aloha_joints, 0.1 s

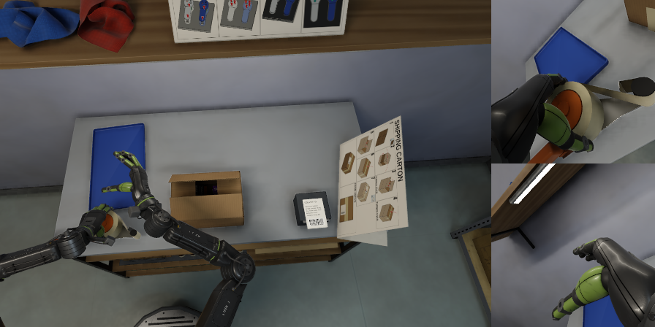R joints 72 30 -52 105 24 -43 117, 599 7 344, 38 91 -14, 90 -33 28, 96, tips 15 -12 123, 21 104 125, 4 107 125, -13 107 122, -28 104 102. L joints 96 39 -94 114 57 -78 75, 507 110 78, 3 2 -100, -100 6 -3, 96, tips 16 7 124, 21 -110 120, 4 -111 123, -13 -108 121, -28 -106 101. Torso joints 346. Base. Camera 168 -369 1237, 44 -3 -90, -6 -100 1
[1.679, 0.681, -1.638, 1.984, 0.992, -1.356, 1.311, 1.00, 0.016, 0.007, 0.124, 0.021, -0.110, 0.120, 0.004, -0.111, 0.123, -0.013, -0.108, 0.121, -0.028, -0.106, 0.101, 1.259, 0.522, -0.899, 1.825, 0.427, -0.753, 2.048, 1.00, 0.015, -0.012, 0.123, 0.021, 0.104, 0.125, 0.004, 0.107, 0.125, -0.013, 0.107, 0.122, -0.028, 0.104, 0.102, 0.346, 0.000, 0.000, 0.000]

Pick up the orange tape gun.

[1.734, 0.634, -1.666, 2.009, 0.908, -1.378, 1.261, 0.91, 0.013, -0.022, 0.126, 0.020, -0.097, 0.124, 0.005, -0.094, 0.125, -0.012, -0.099, 0.123, -0.028, -0.106, 0.101, 1.254, 0.521, -0.899, 1.827, 0.422, -0.751, 2.049, 1.00, 0.015, -0.013, 0.123, 0.021, 0.106, 0.124, 0.004, 0.107, 0.125, -0.013, 0.107, 0.122, -0.028, 0.104, 0.103, 0.348, 0.000, 0.000, 0.000]
